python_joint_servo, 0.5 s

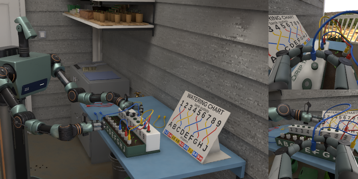R joints 43 8 54 94 -72 2, 717 -99 142, 39 92 0, 92 -39 10, 6, tips 0 -12 128, 12 9 130, -12 12 130. L joints 50 -12 54 16 -26 61, 864 62 170, 94 -29 -18, -31 -94 -10, 6, tips 0 13 129, 12 -9 130, -12 -11 130. Torso joints 659. Base. Camera 1648 -1548 842, -44 85 -28, 89 46 2
right.servo_j([0.745, 0.145, 0.949, 1.634, -1.259, 0.036])
right.gripper.move(0.006)
right.move_thumb(0.000, -0.012, 0.128)
right.move_index(0.012, 0.009, 0.130)
right.move_middle(-0.012, 0.012, 0.130)
left.servo_j([0.868, -0.201, 0.934, 0.283, -0.451, 1.057])
left.gripper.move(0.006)
left.move_thumb(0.000, 0.013, 0.129)
left.move_index(0.012, -0.009, 0.130)
left.move_middle(-0.012, -0.011, 0.130)
torso.move(0.659)
base.move(0.000, 0.000, 0.000)

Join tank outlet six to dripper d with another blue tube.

right.servo_j([0.748, 0.147, 0.946, 1.635, -1.260, 0.034])
right.gripper.move(0.000)
right.move_thumb(0.000, -0.001, 0.121)
right.move_index(0.012, 0.000, 0.125)
right.move_middle(-0.012, 0.002, 0.125)
left.servo_j([0.864, -0.203, 0.917, 0.294, -0.430, 1.043])
left.gripper.move(0.000)
left.move_thumb(0.000, 0.000, 0.121)
left.move_index(0.012, 0.002, 0.124)
left.move_middle(-0.012, 0.001, 0.124)
